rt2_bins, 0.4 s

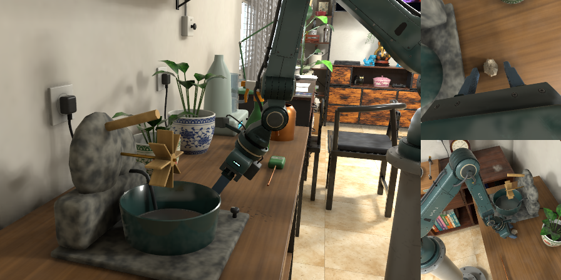R 439 44 21, 55 -1 -84, -3 -100 0, 56. Camera 231 870 363, 25 -93 -25, -96 -27 2

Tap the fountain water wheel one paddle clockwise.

0 121 131 166 135 122 126 219
